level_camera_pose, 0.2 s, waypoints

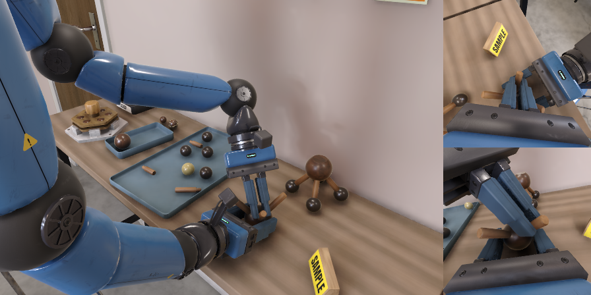R 56 498 565, 66 29 69, 72 0 -69, 58. L 59 458 540, 17 83 -53, -98 9 -17, 11. Base. Camera 1327, -2 50 86, 100 4 0
R514625391566529569572500431058 L515614385517583447402509483011 B500500500

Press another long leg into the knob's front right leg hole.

R514625391566530569572500431048 L515615385516584448402509483000
